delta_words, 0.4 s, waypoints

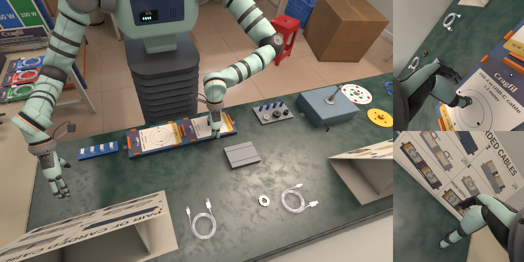R -391 615 255, 0 100 0, 28 0 -96, 81, tips 13 -10 103, 18 89 104, 3 90 105. L 74 677 500, -8 96 25, -28 -26 92, 44, tips 13 -11 105, 18 -68 105, 4 -67 106. Base. Camera 723, 2 81 59, 100 -2 0

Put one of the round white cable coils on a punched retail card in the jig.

R right 0t500500500i500500500 L up 59 open 1t500500500i500500500m500500500 B500501500
